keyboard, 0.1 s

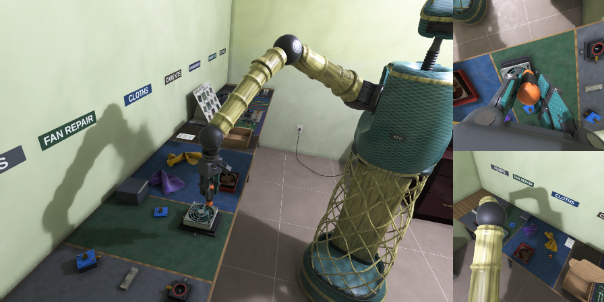R -31 626 810, 0 100 0, -71 0 -71, 31. Base. Camera 858, 3 48 88, 100 -6 0

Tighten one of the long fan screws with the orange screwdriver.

> r1 e1 x31
